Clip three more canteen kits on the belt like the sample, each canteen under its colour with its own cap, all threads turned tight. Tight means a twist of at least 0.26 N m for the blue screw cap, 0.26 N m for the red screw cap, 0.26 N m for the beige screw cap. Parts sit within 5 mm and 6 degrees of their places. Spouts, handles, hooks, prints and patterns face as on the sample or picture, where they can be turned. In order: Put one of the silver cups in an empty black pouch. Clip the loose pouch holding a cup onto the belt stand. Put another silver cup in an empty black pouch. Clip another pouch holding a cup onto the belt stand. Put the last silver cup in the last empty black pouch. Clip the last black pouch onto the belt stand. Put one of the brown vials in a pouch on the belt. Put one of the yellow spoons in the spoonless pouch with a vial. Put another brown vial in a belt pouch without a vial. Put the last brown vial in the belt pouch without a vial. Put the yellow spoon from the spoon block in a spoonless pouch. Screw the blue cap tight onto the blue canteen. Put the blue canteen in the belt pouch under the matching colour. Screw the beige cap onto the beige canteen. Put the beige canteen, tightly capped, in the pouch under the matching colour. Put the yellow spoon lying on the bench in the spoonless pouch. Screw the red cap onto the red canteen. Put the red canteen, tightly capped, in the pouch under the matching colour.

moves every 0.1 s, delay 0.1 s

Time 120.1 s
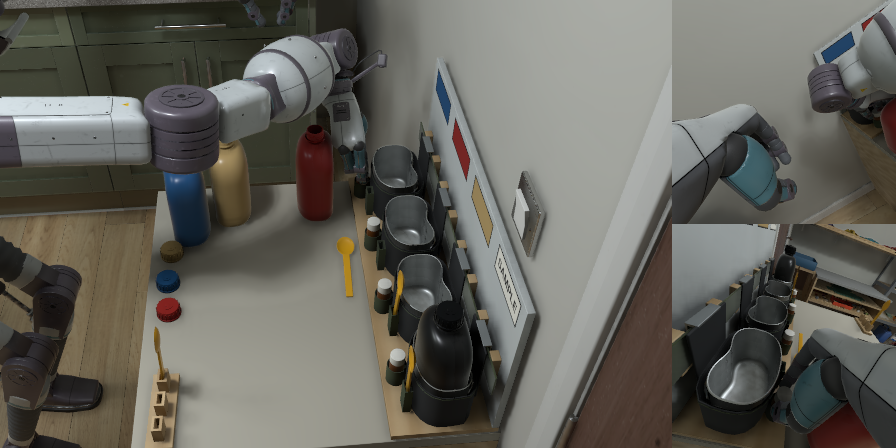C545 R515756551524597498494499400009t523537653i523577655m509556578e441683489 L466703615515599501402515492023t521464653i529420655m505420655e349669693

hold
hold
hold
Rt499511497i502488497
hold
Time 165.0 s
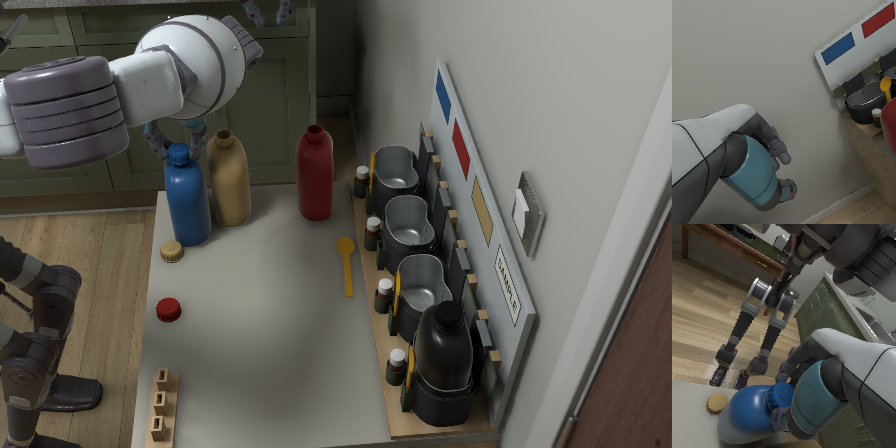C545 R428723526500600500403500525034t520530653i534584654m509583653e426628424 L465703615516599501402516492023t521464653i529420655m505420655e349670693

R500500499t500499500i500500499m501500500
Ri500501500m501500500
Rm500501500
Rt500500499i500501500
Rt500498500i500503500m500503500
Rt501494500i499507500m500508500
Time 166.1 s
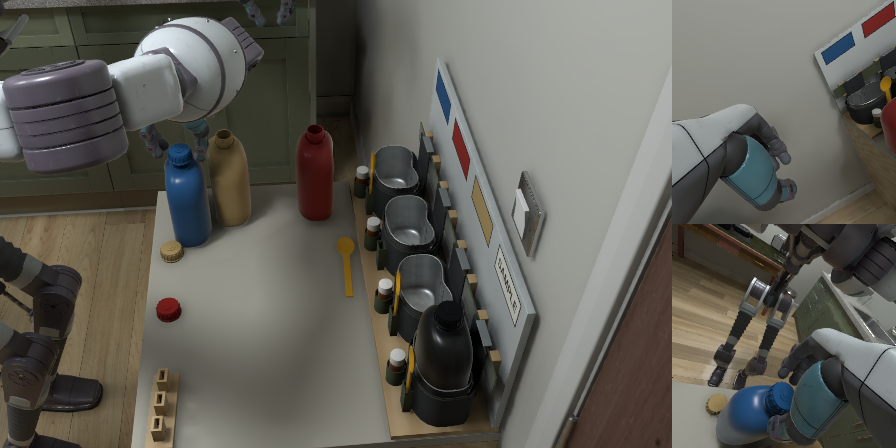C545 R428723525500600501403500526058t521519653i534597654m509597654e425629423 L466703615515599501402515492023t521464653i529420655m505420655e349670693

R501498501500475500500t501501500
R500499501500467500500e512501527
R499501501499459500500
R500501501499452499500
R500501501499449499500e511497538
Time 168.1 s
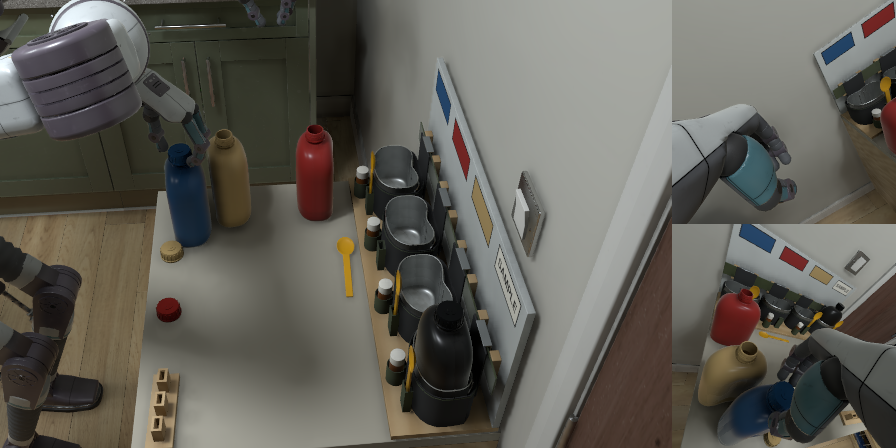C545 R428722525500600500594500465050t521523653i534593654m509595654e427623432 L466703615515599501402516492023t521464653i529420655m505420655e349669693

R500500500500488500500
hold
hold
R500500501501500500500
R500500500
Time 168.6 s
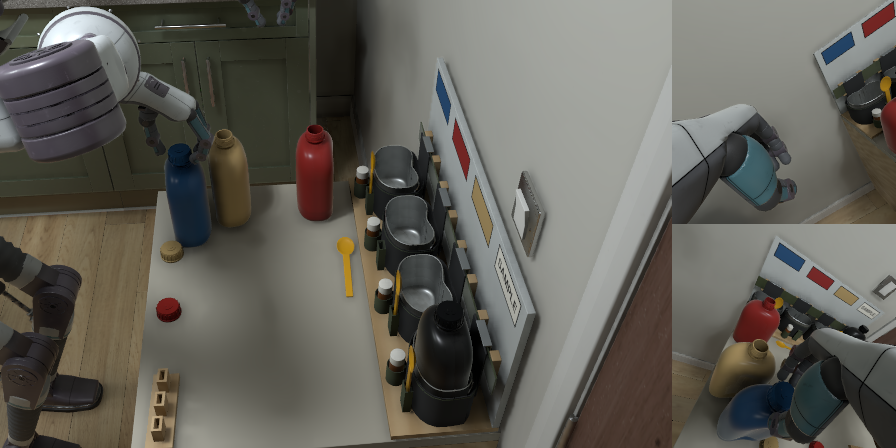C545 R428722525500600500599500485050t521523653i534593654m509594654e424624425 L466703615515599501402515492023t521464653i529420655m505420655e349669693

hold
Rt500503500i500497500m500497500
R501499499t500504500i500496500m500496500
R502499499i500495500m500496500
Rt500504500i500496500m500496500
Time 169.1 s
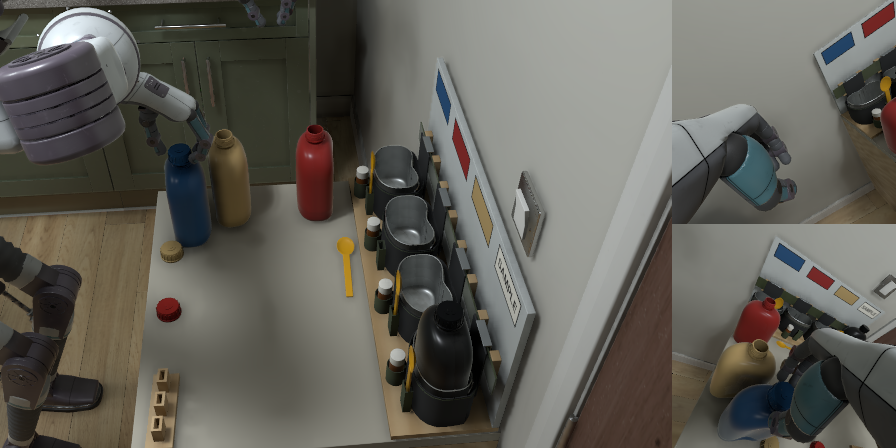C545 R428722525500600500599500485045t521525653i534590654m509591654e424625424 L466703615515599501402515492023t521464653i529420655m505420655e349669693

Ri500496500m500496500
R500501500t500503500i500496500m500496500
Rt500498500i500501500m500496500
Rt500506499i500498499m500498499
R500502500t502521496i499491498m500493498
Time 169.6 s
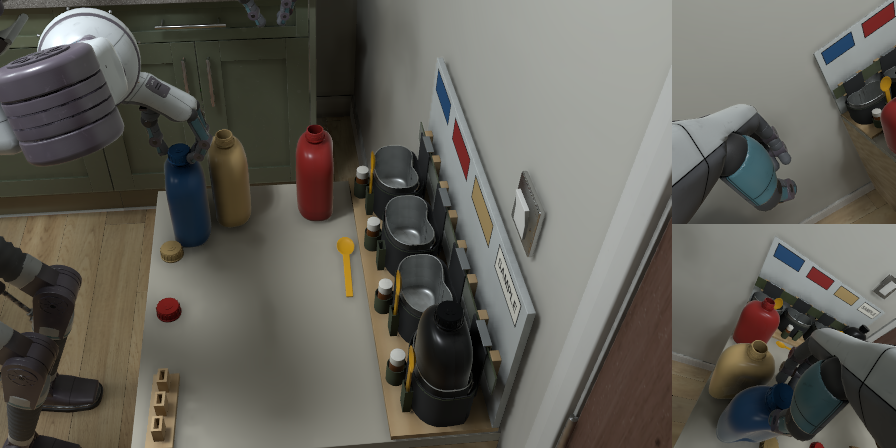C545 R428722525500600500599500485039t521526653i534586654m509586654e424625424 L466703615515599501402515492023t521464653i529420655m505420655e349669693

R500504500t502527493i498487497m499490496
R500506500500504501500m499489496
R500508500500510501500t502527492i498486497m499488496e507501514
R500509500500519501500t503530491i498484496m500486496e511501524
R500509500500527501500t504533489i498483495m500485495e513501532
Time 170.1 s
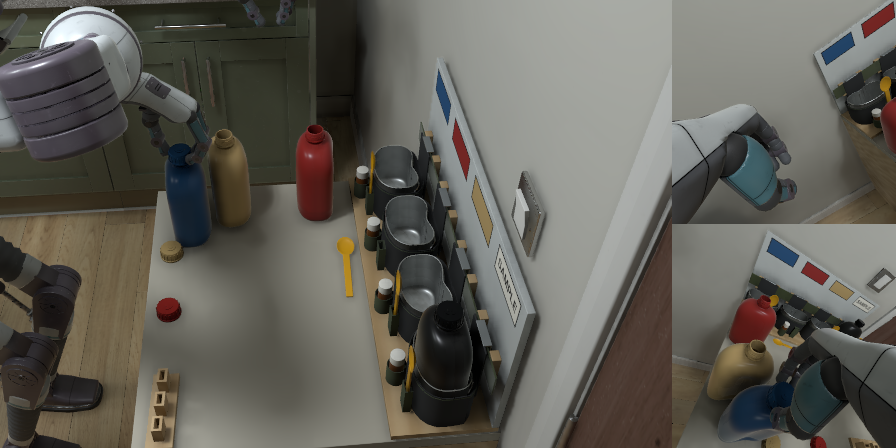C545 R428723525500600501597500477034t521531653i533585654m508585653e425625426 L465703615516599501402516492023t521464653i529420655m505420655e349669693

R500509500499536501500t504534489
R500509500499543501500e517506542
R500509500499548501500e511493546
R500509500499549502500e507491541
R500508500499550502500e507499532
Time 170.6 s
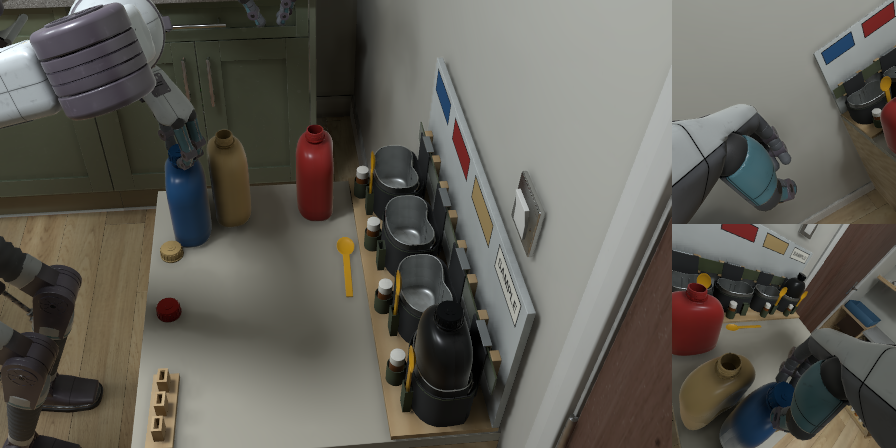C545 R428723525501600501561501421034t521531653i534584654m509585653e430623443 L465703615515599501402516492023t521464653i529420655m505420655e349669693

R501509500500550502500e509512518
R501509500500550501500e508514512
R501509500500549501500e507515505
R501509500500549501500e505513498
R501509500500550502500e504513491
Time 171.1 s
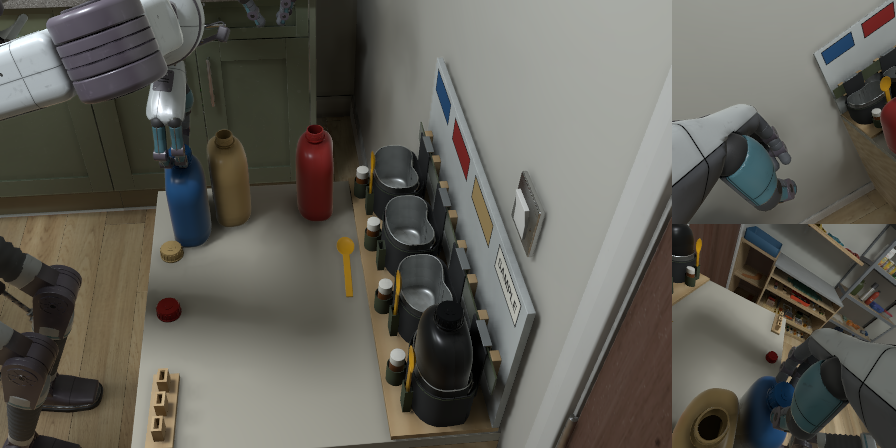C545 R428723525501600501481501402034t521531653i534585654m509585653e432624452 L465703615516599501402516492023t521464653i529420655m505420655e349670693

R501509500500550502500e502512485
R501509499500550501500e500511479
R501509499501550501500e499517469
R501509499501550501500e497518464
R501509499501550501500
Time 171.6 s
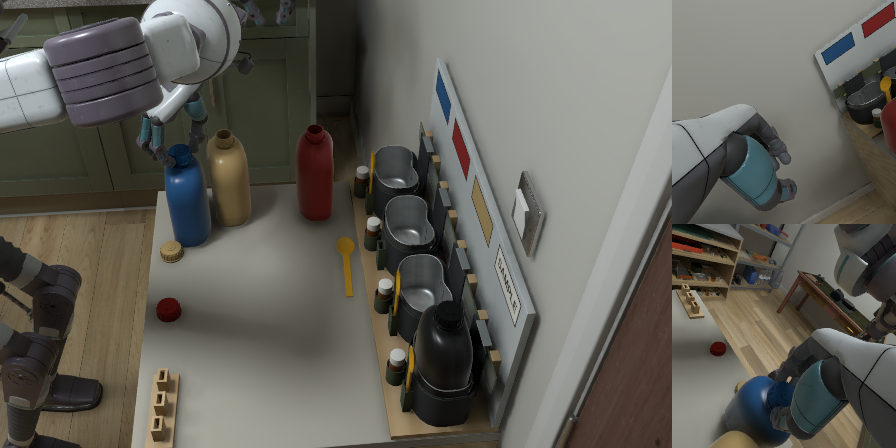C545 R428723525500600500414500450034t521531653i534585654m509585653e432628444 L465703616516599501402516492023t521464653i529420655m505420655e349669693

R501508499500550501500
R501508499500547500500
R501508499501541500500
R501508499501533500500e486498471
R501508499501525501500
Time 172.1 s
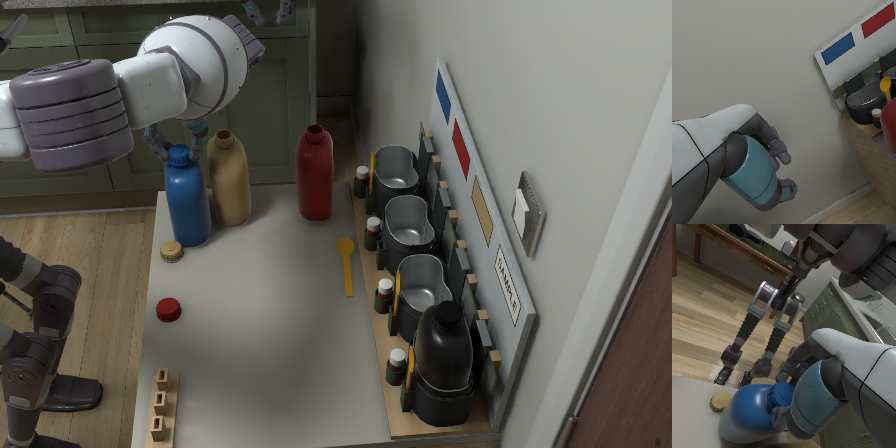C545 R428723525500600500403500524034t521531653i534585654m509585653e427630425 L465703615516599501402516492023t521464653i529420655m505420655e349669693

R501506500501517500500
R501503499
R501501499t502517496i499492499m500492498
R501500500t499500500i500499500m500499500
Rt500499500i500500499m500500499
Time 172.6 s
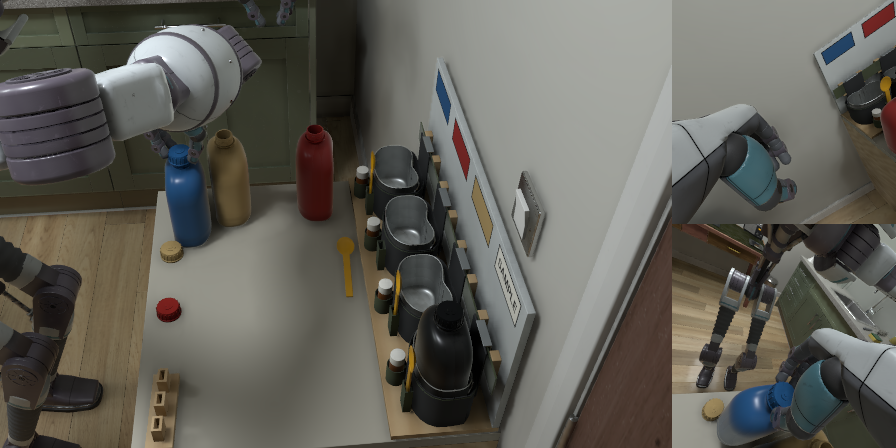C545 R429723525500600501410499543035t521531653i534585654m509586654e423628419 L466703615515599501402515492023t521464653i529420655m505420655e349669693

R500500500i500500499
R500500500t500501500i500501500m500501500
Rt500500499i500501500m500501500
Rt500496499i500505500m500505500
Rt501490500i499511501m500510501
Ri499510501m500510501
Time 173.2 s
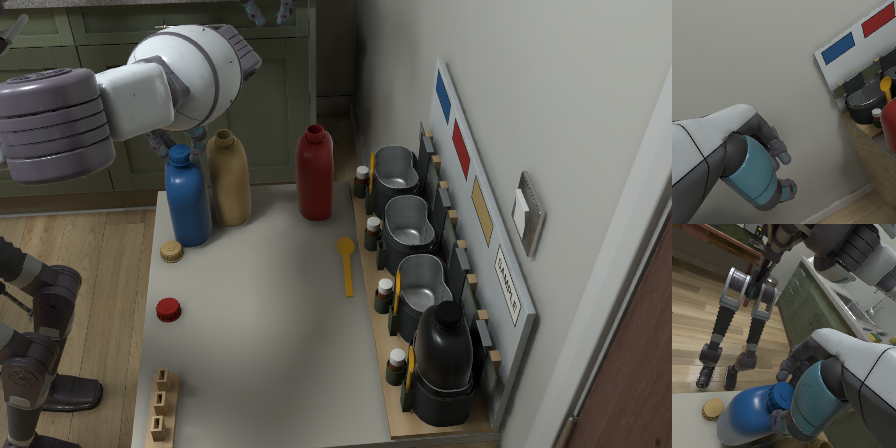C545 R429723525500600501410500543044t520526652i534590654m509590653e423628419 L466703615515599501402515492023t521464653i529420655m505420655e349669693

Rt501495501i500505501m500505501
R500500500500496500500i501500500
R500500500500490500500i500499500m500499500
R500500500500481500500
R500500501500472500500
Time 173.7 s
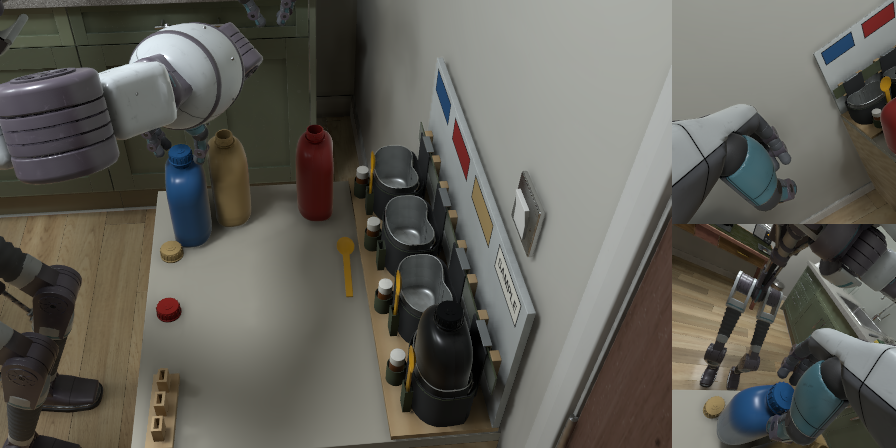C545 R429722525500600501406500535058t521519653i534597655m509597655e424629420 L466703615515599501402516492023t521464653i529420655m505420655e349669693

R500500501500462500500e516502533
R500500502499455499500
R499500502499450499500
R499500501499448499500
R500500500499448499500e510497537
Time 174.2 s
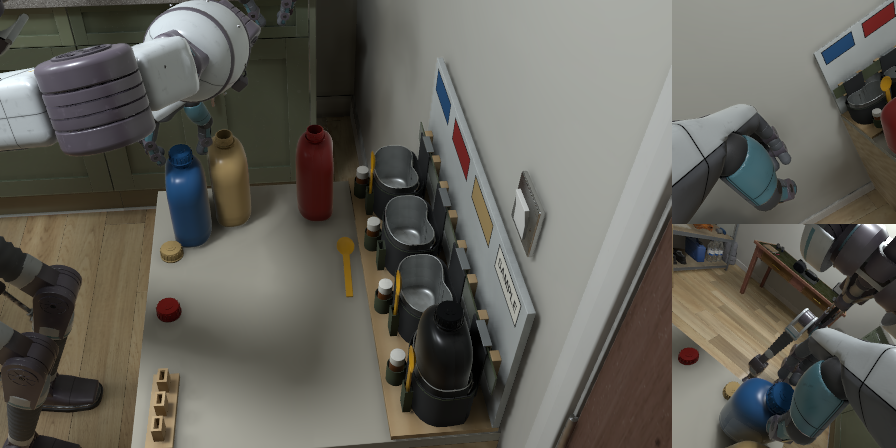C545 R429723525500600502406500465058t521519653i534597655m509597654e431631435 L466703615515599501402515492023t521464653i529420655m505420655e349669693

R500500500499448499500
R499500501499448499500e504492528
R499500501499448499500
R499500500499448498500e500492515
R499500500500447498500
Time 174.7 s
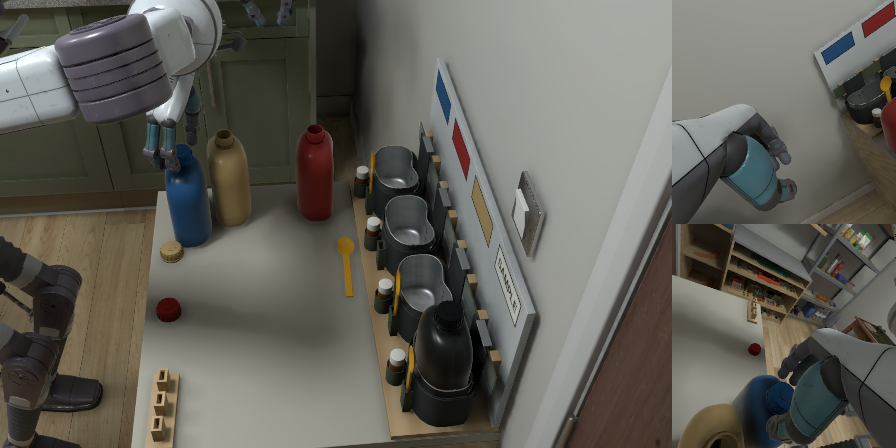C545 R429723525499600502469501405058t521519653i534597655m509597654e433629448 L466703615515599501402515492023t521464653i529420655m505420655e349669693

R499500500500447499500e496490500
R499500499500448499500
R499499499500448498500t500504500i500497500m500497500
R499500499500448498500t500505500i500498500m500498500e491492475
R499500499500451499500t501516498i499492499m500493498
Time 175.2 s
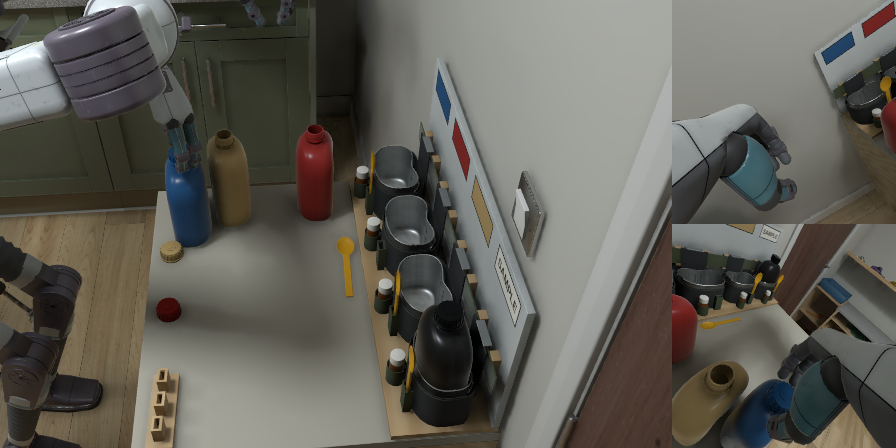C545 R428723525499600501555501417054t522521653i534595655m509595654e432626447 L466703616515599501402515492023t521464653i529420655m505420655e349669693

R499499499501457499500t500501500i500499500m500499500
R499499499501465499500e488498467
R500500499501473500500
R500500500500483500500
R500500500500492500500
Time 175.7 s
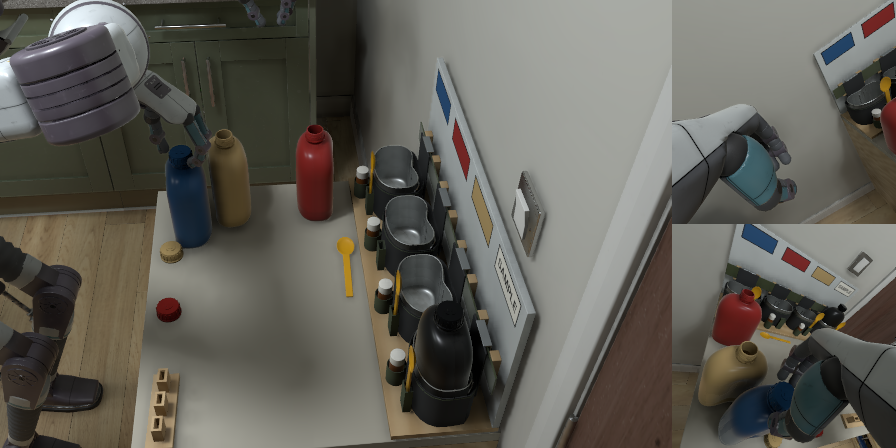C545 R428723525499600500594501465050t521523653i534593655m509593654e427624432 L466703615515599501402516492023t521464653i529420655m505420655e349669693

hold
hold
hold
R500500499t500501500i500498500m500499500
R501500498t500504500i500495500m500495500
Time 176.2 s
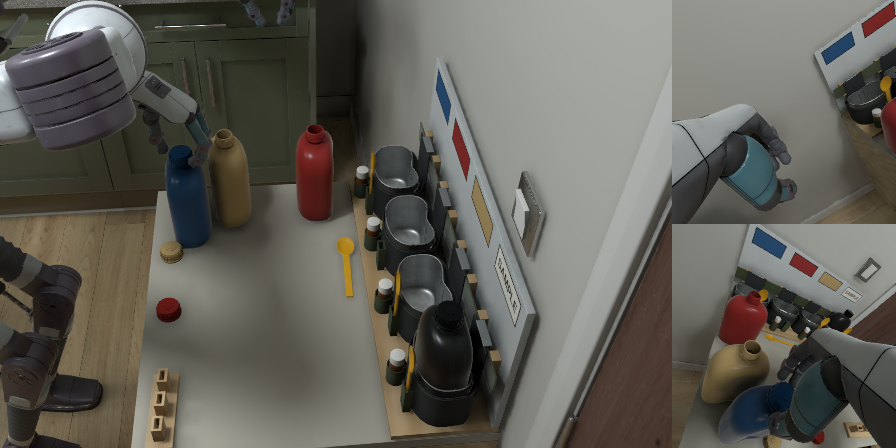C545 R428723525500600500595500468050t521523653i534593655m509594654e426624430 L466703615515599501402515492023t521464653i529420655m505420655e349669693

R501500498500501499500i500495500
Rt500504500i500495500m500495500
Rt500504500i500495500m500495500
R500501500t500504500i500495500m500495500
Rt500499500i500500499m500495500
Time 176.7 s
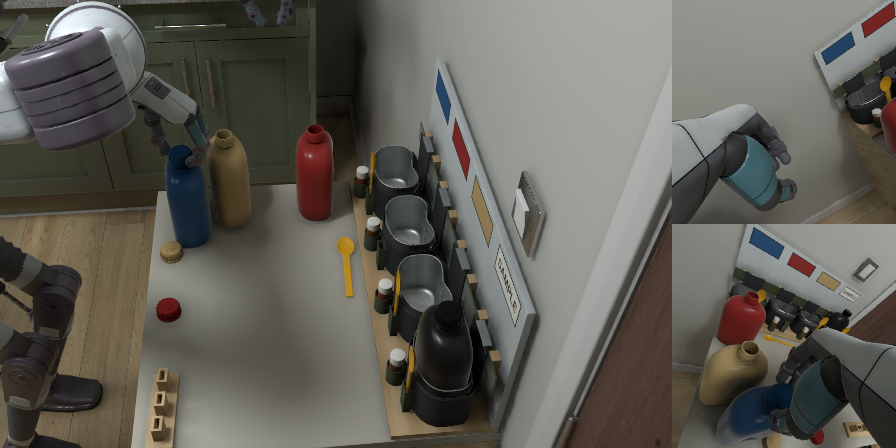C545 R428723524500600500595500467038t522528653i534586655m509586655e426624430 L466703615515599501402515492023t521464653i529420655m505420655e349669693

Rt501513497i499494498m500495498
R500503500t502527493i499488497m500490496
R500505501500501500500t503533491i498485497m500487495
R500507501500506500500t503532490i498484496m500486495
R500509500500514501500t504535488i498483495m499484494
R500509500500524501500e511504525
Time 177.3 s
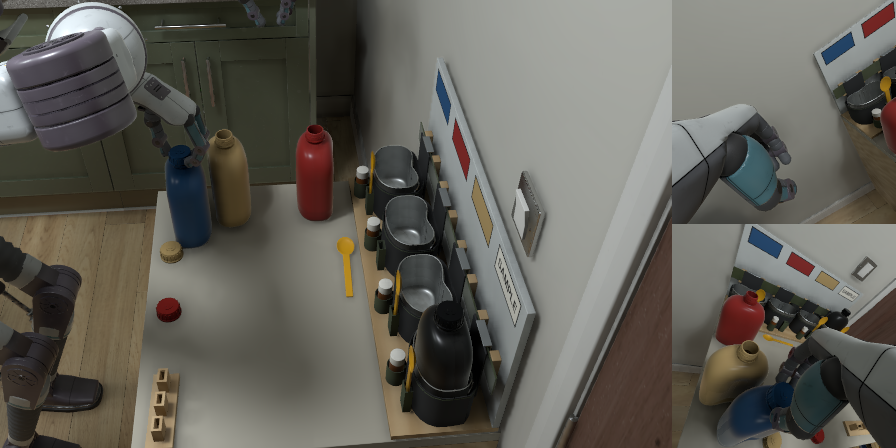C545 R428723524501600500594499465034t521530653i534584654m509584654e427625431 L465703615515599501402516492023t521464653i529420655m505420655e349669693

R500509500500532501500e513506530
R500509501500540501500e509492540
R500509501500546502500e507491541
R501509501500550501500e507497535
R501509501500551502500e509510523
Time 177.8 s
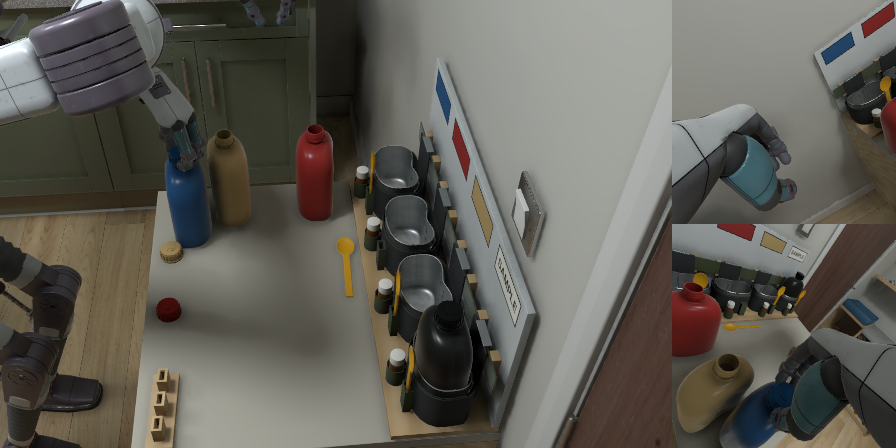C545 R428723524501600501560500420034t520530652i534584654m508584653e430622446 L465703615516599501402516492023t521464653i529420655m505420655e349669693

R501509500500551502500e509514513
R501509500500551502500e508515506
R501509500500551501500e506514500
R501509500500550501500e504513493
R501508500501545501500e502512488
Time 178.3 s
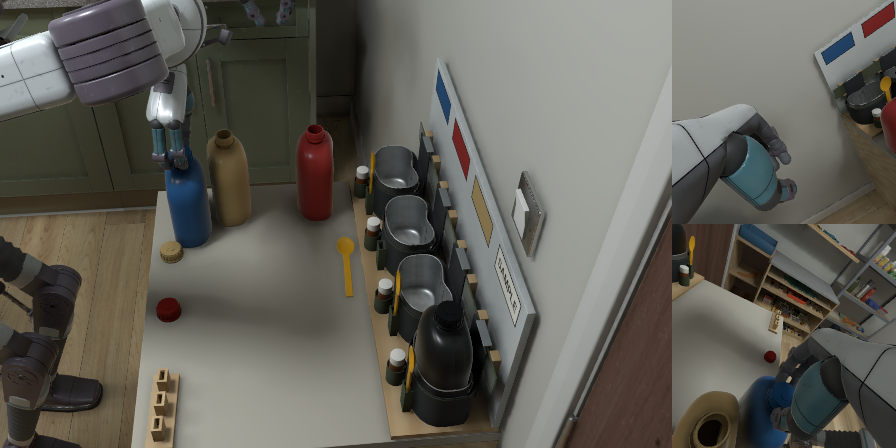C545 R428724525501600500477500403034t520530652i534584654m508584653e432625452 L465703615515599501402516492023t521464653i529420655m505420655e349669693

R501509500501539501500e501510486
R501512500501530501500
R501514500501521501500
R501514500501512501500
hold
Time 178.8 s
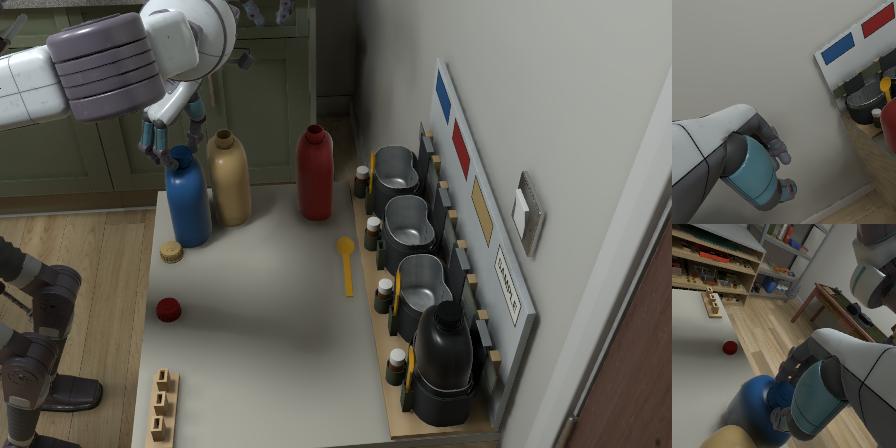C545 R429724525500600500426500432034t520530652i534584654m508584653e432628446 L465703615516599501402516492023t521464653i529420655m505420655e349669693

R501514500
R501514500501500500500
hold
R501515500501503500500
R501518500500508500500
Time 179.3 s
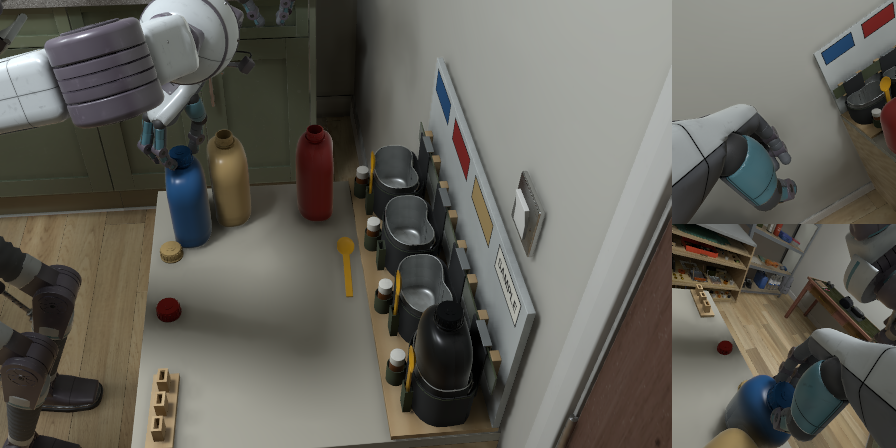C545 R428724525500600501423501436034t520530652i534584653m508584653e432628445 L465703615516599501402516492023t521464653i529420655m505420655e349669693

R501519500500513500500
R501518500500517500500
R501518500501519500500
R501518500501520501500
R501518500501520501500e499508487
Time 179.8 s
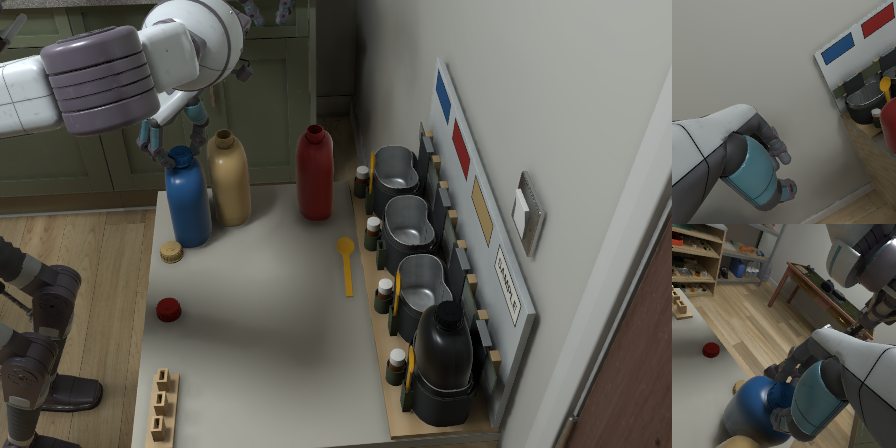C545 R428724525501600500411501454034t520530652i534583653m508584653e432629441 L465703615516599501402516492023t521464653i529420655m505420655e349669693

R501518500500520501500
R501518500500520500500
R502518500500520500500
R502518500501520500500
R502518500501520501500
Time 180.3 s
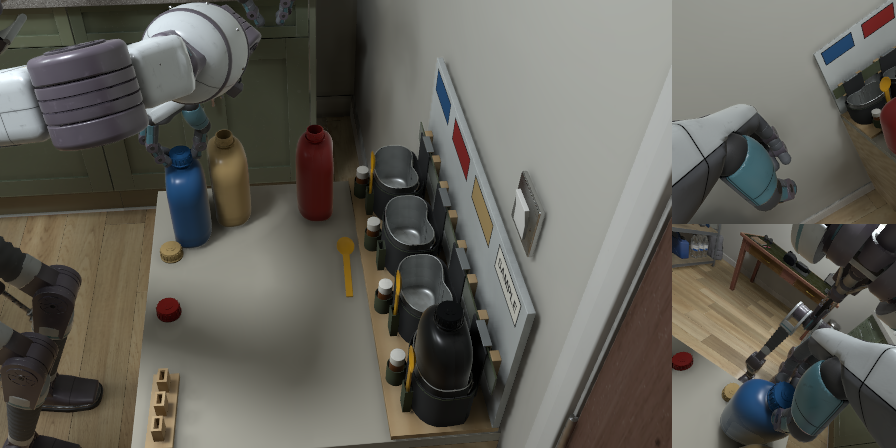C545 R428724524501600500401501486033t518530652i534583653m508584653e430629434 L465703615516599501402516492023t521464653i529420655m505420655e349669693

R501518500500520501500
R501518500500520501500e496505486
R501518500500520500500
R502518500500521500500
R502518499500518500500
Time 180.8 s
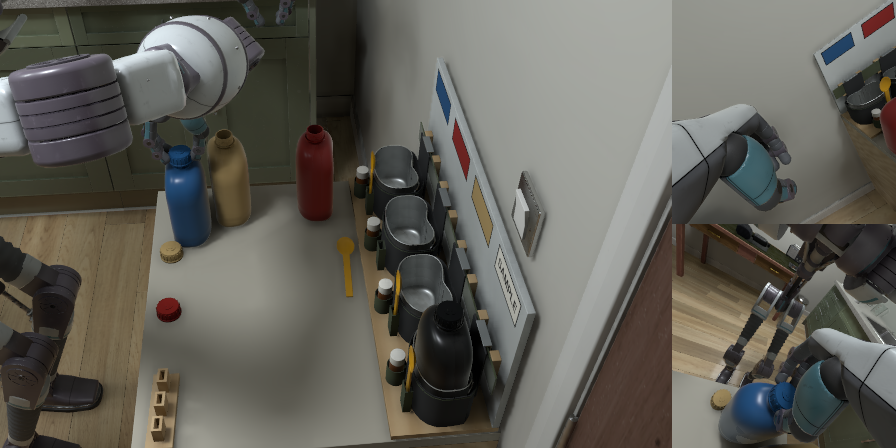C545 R428724525500600501402500518033t515530652i534582653m509584653e426629426 L465703615516599501402516492023t521464653i529420655m505420655e349670693

R502517499500513500500
R502517499500509501500
R502517499500508501500
R502517499500508500500
R502517499500508500500
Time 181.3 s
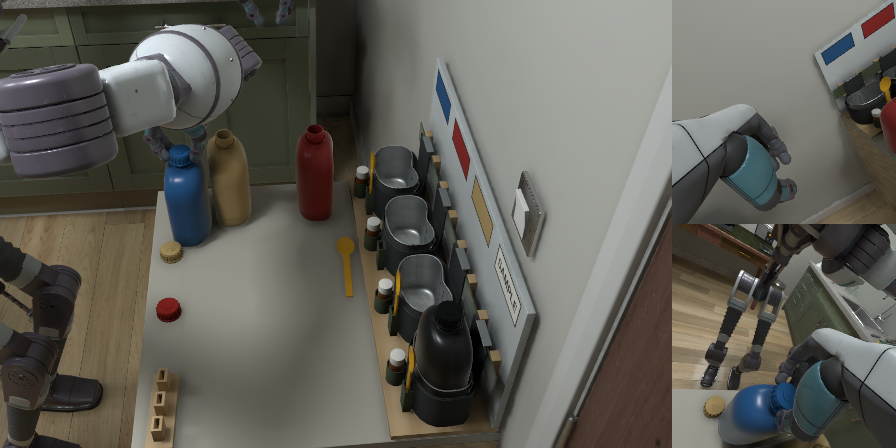C545 R428724525500600501408500538033t513530651i534582653m509585653e424628420 L465703615516599501402516492023t521464653i529420655m505420655e349670693

R502517499499508500500
R502517499499508500500
R502517499499507500500
R502517498500507501500
R502517498499508501500
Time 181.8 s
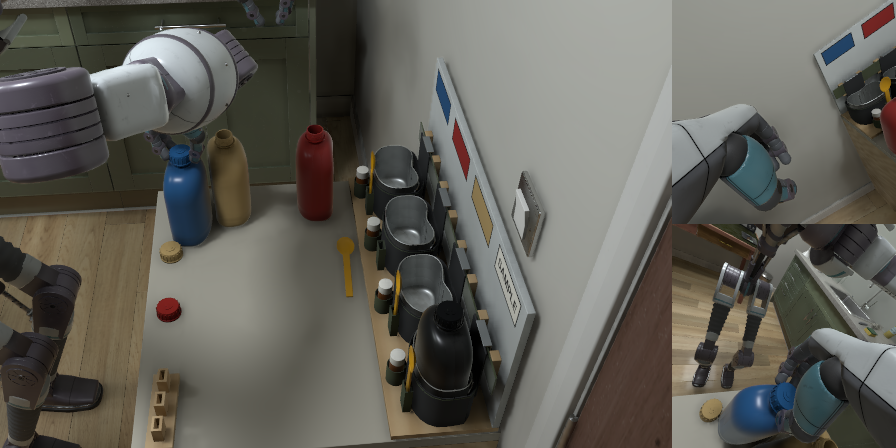C545 R428724525501600501412500548033t513530651i534582653m509585653e422627418 L465703615516599501402516492023t521464653i529420655m505420655e349669693

R502517498499508500500
R502517499499510500500
R502517499500515500500
R502517498499516500500
R502517497499513500500e496498495
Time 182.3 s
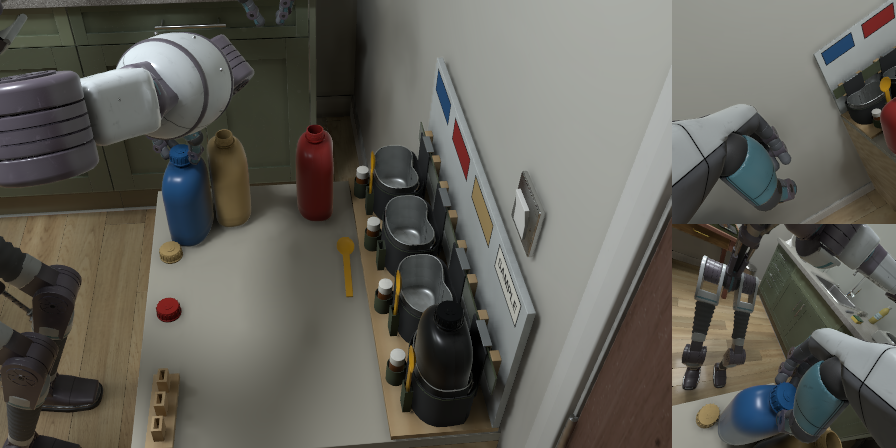C545 R428724525501600502421500561032t512530651i534581653m509585653e420626414 L465703615516599501402516492023t521464653i529420655m505420655e349670693

R502517498499509501500e499499499
R502517498500508501500
R501517498499508501500
R501517498499508500500
R501517498499509500500e500505497
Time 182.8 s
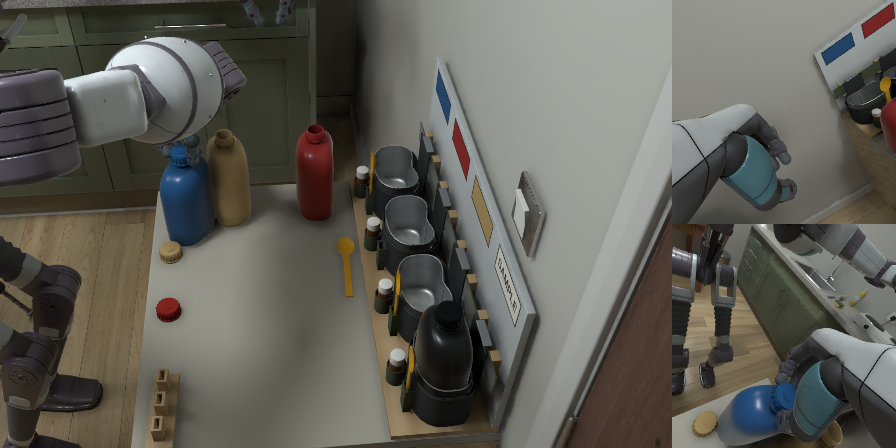C545 R428724525501600502432499573032t512531651i534581653m509585653e417624411 L465703615516599501402516492023t521464653i529420655m505420655e349669693

R501517498499511501500e499509491
R501517498499511501500e500512491
hold
hold
hold
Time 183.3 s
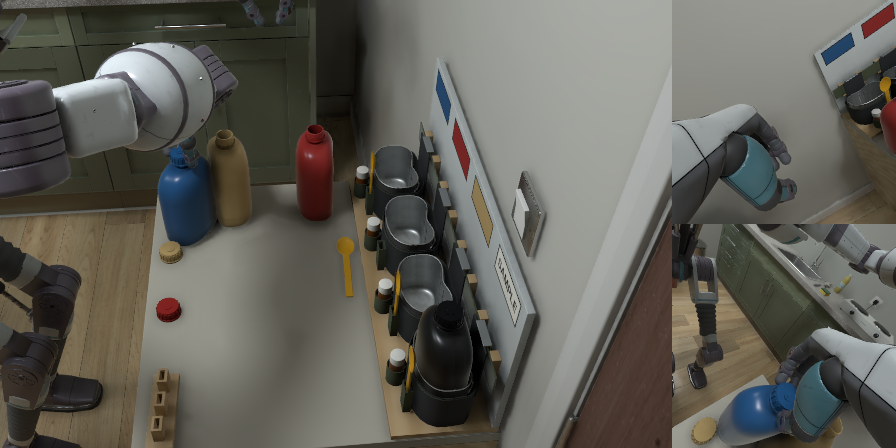C545 R428724525501600501443500582032t512531651i534581653m509585653e415625408 L465703615516599501402516492023t521464653i529420655m505420655e349669693

R504508499499500501500
R505501500
R505500501499500501500
Rt508535489m500485495
R500504500500501500500
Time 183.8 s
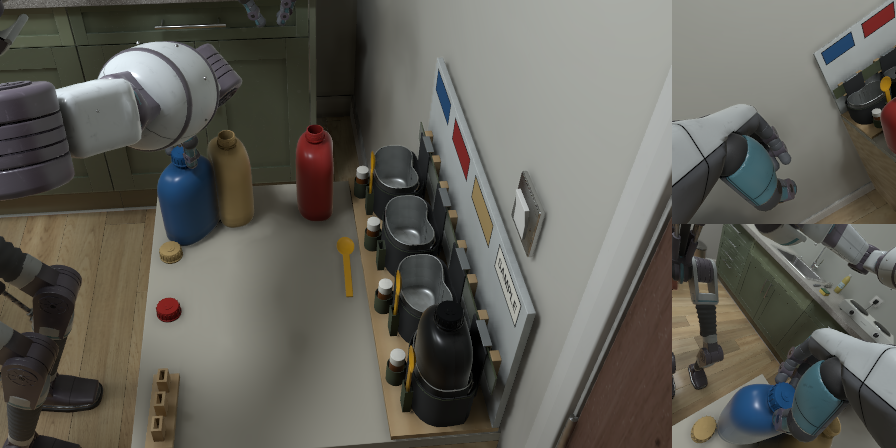C545 R430724525500600501442499582034t518530652i534583654m508584653e415625408 L466703615515599501402515492023t521464653i529420655m505420655e349669693

R499506500500502500500t504535489
R499503500
R500500500t503527493i498488497m500489496
R500499500t502509498i499496499m500496499
R500498500t501500500i500501500m500499500
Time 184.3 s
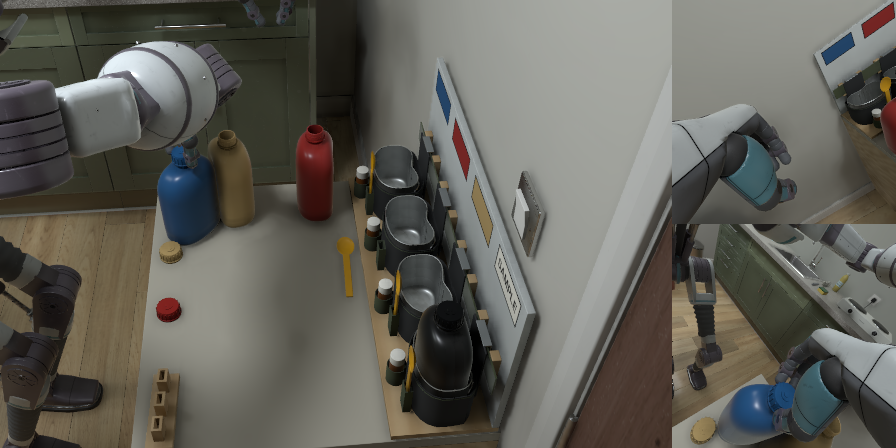C545 R430723525500600501443499582034t517530652i534583654m509585654e415625408 L465703615515599501402516492023t521464653i529420655m505420655e349669693

Rt501499500m499500500
Ri500501500m500500499
Rt501500500m500501500
Rt500498500i500503500m500503500
Rt501494500i500508500m500507500
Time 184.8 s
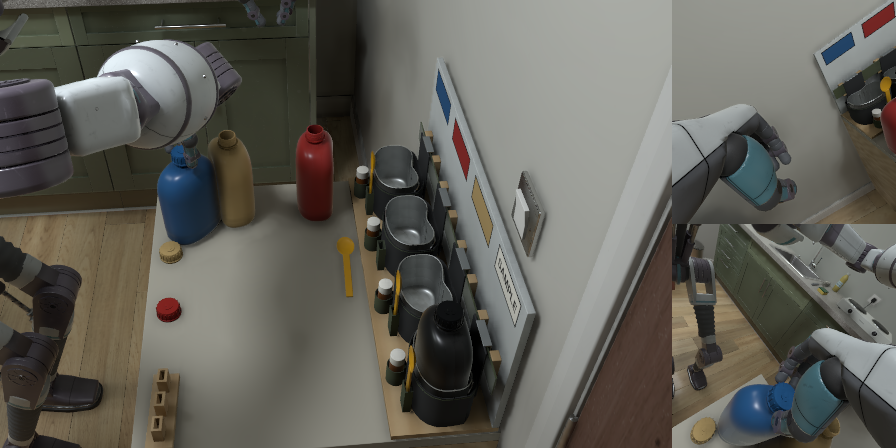C545 R430723525500600501443499582039t518527652i535585654m509586654e415624408 L466703615515599501402516492023t521464653i529420655m505420655e349669693

Rt502491500i499512500m501511500
Rt503494500i499508500m500507500
R500500500500499500500t502497501i499503501
R500500500500494500500t501500501
R500499500500487500500
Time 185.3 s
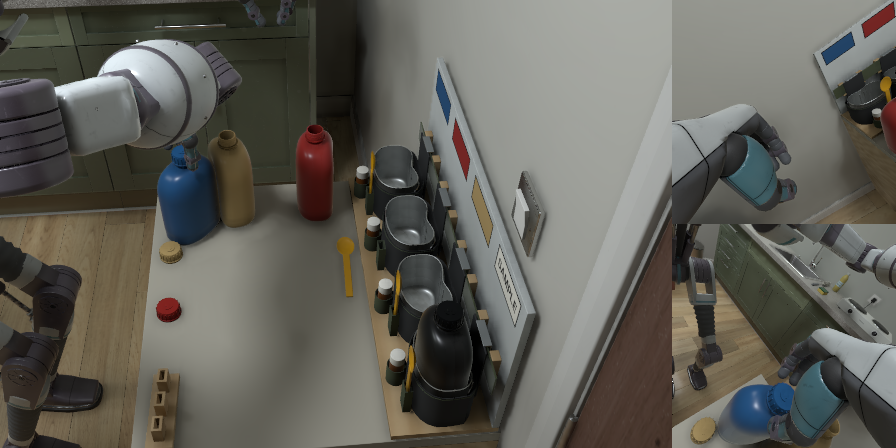C545 R430723525500600501443499582058t521519653i534597654m509597654e415624408 L466703615515599501402516492023t521464653i529420655m505420655e349669693

R500500500500479500500
R501500501500472500500
R501501501500464500500
R501501501499459500500e524510535
R500501501499456500500
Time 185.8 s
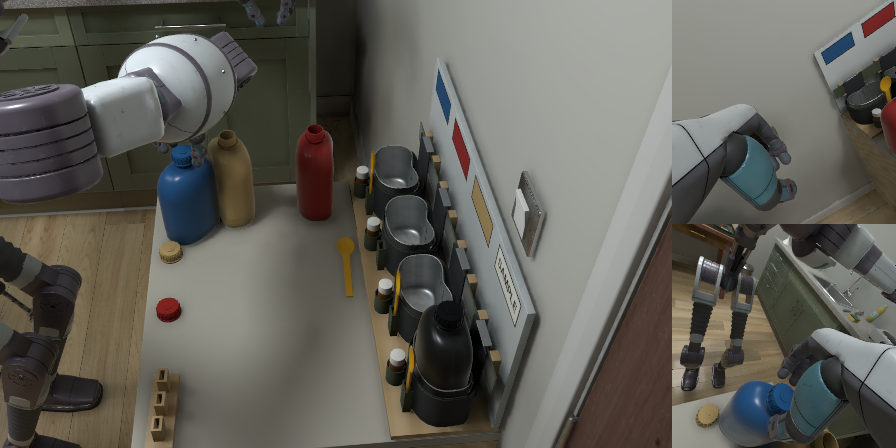C545 R430722525500600501416499554057t521519653i534596655m509597654e422630414 L466703615515599501402515492023t521464653i529420655m505420655e349669693

R500500502499455500500t501502500i500497500m500499501
R500500501499454500500i500499500m500500501e519503540
R500500501499455499500t501510499i500495499m500496499
R500500501499460499500t500501500i500499500m500498500
R499501501499466499500t500505499i500497499m500497499
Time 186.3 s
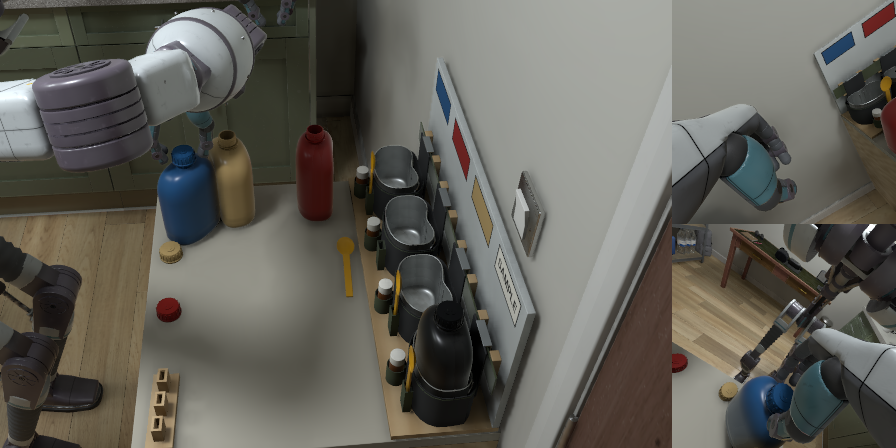C545 R430723525500600502402500480051t522523653i534594655m509595654e431633433 L466703615515599501402515492023t521464653i529420655m505420655e349669693

R500500500499474500500t499497500i500501500m500499500e506498522
R500500500499481500500
R500500500499490500500
Rt500499500
hold
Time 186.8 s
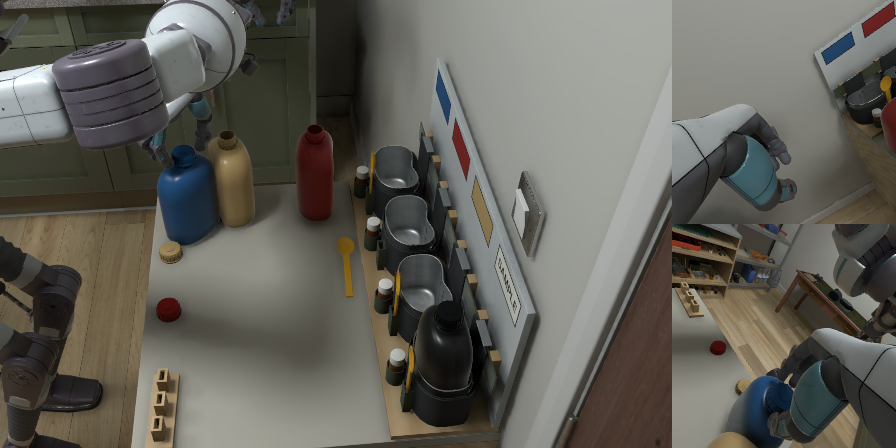C545 R430723525499600501418500443050t521523653i534593654m509593654e433633441 L466703615515599501402515492023t521464653i529420655m505420655e349669693

hold
R501500500t500503500i500497500m500497500
R502499499499499499500t500505500i500496500m500496500
Ri500496500m501496500
R500500500t500504500i500496500m501496500
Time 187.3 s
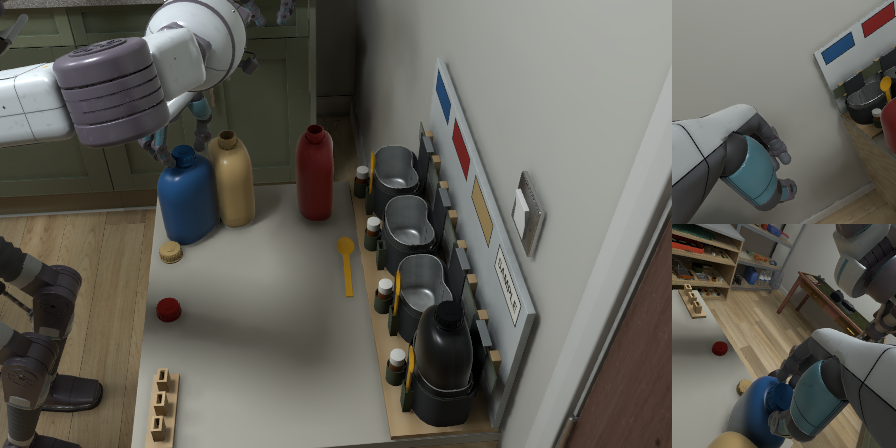C545 R430722525500600500419500442044t521526653i534590654m509590654e433633442 L466703615515599501402515492023t521464653i529420655m505420655e349669693

R500501500t500503500i500496500m500496500
Rt500503500i500496500m500499500
R501501500t500499500i500496500m500501500
Rt500506499i500498499m500497499
R500503500t502521495i499492498m499490497
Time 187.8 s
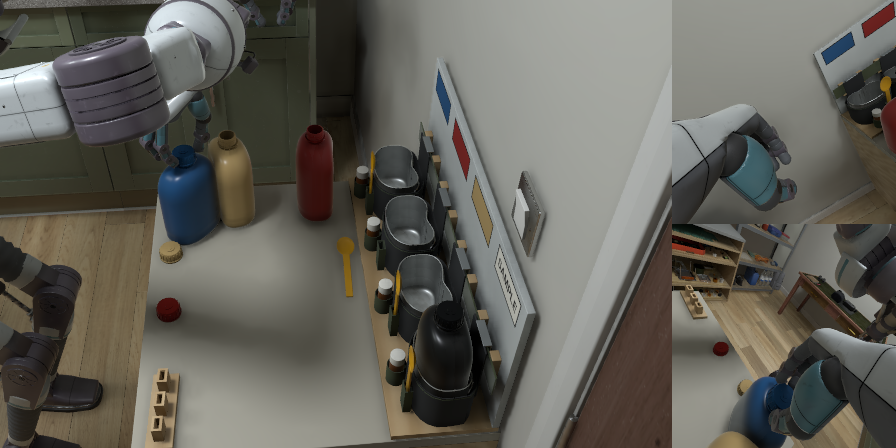C545 R430723525500600500419500442039t521527653i534585655m509588654e433633442 L466703615515599501402515492023t521464653i529420655m505420655e349669693

R500506500t503527493i499489497m499488496
R500511500
R500514500t503527492i498487497m500487496
R500514500t503531491i498486497m500486496
R500514500t503534489i498484496m499485496
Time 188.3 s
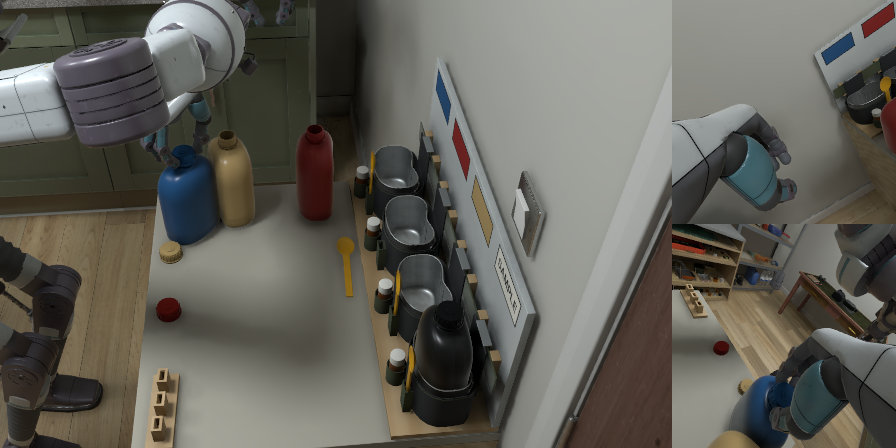C545 R430724525501600500419500442034t522530652i534584654m509585653e434634442 L465703615516599501402516492023t521464653i529420655m505420655e349669693

hold
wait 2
R500519500501506500500
R501523500501512500500
R501524499501516501500e501511491
R501523500500518501500
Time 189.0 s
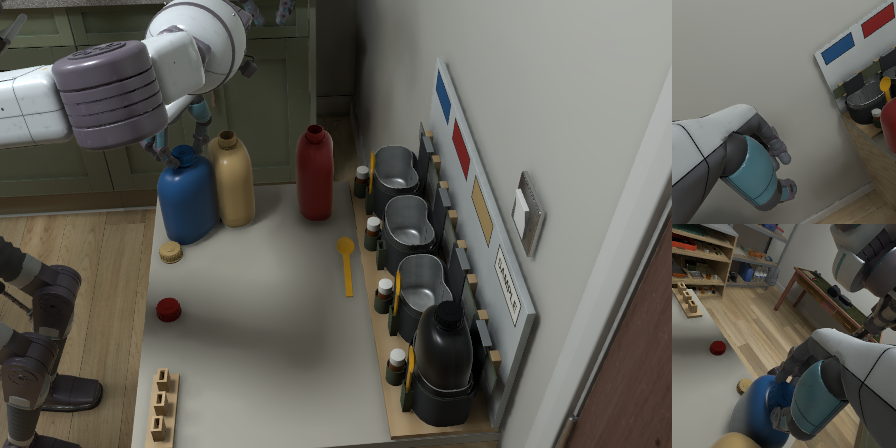C545 R430724525501600500415501448033t519531652i535583653m508585653e434634441 L465703615516599501402516492023t521464653i529420655m505420655e349669693

R501523501500520501500
R502523501500520500500
R503523500500516500500
R503523499500512500500
R503522499500509500500
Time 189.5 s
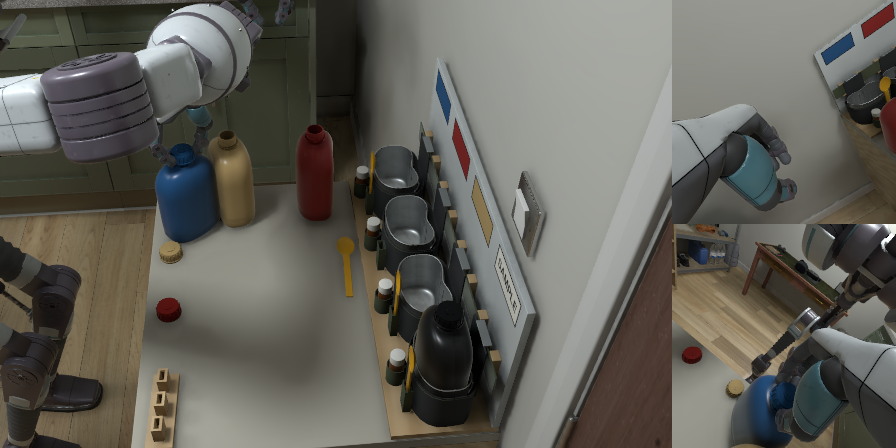C545 R430724525501600500403501474033t513531651i535582653m508587652e432634435 L465703615516599501402516492023t521464653i529420655m505420655e349669693

R503522500500508500500
R503502501500498500500
hold
hold
hold
